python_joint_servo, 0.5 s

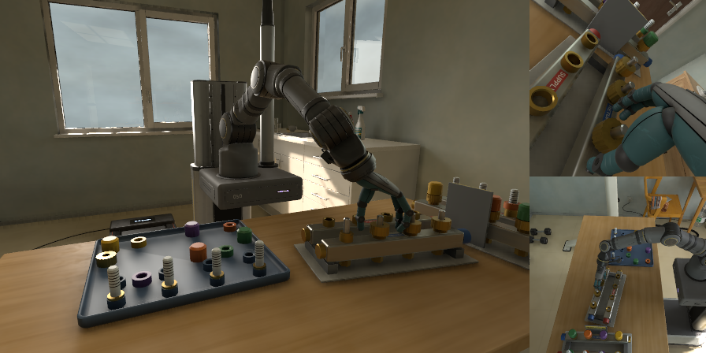R joints -5 52 -9 65 50 57 -91, 612 104 86, 0 0 -100, 41 91 0, 61, tips 13 3 105, 20 78 106, 5 76 106. Torso joints 573. Base. Camera 1050 -329 307, -90 39 -21, 39 92 0
arm.servo_j([-0.090, 0.906, -0.150, 1.127, 0.864, 0.995, -1.586])
arm.gripper.move(0.061)
arm.move_thumb(0.013, 0.003, 0.105)
arm.move_index(0.020, 0.078, 0.106)
arm.move_middle(0.005, 0.076, 0.106)
torso.move(0.573)
base.move(0.000, 0.000, 0.000)

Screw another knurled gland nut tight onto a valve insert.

arm.servo_j([-0.058, 0.997, -0.127, 0.964, 0.819, 1.145, -1.647])
arm.gripper.move(0.049)
arm.move_thumb(0.013, 0.009, 0.105)
arm.move_index(0.020, 0.075, 0.106)
arm.move_middle(0.005, 0.066, 0.106)
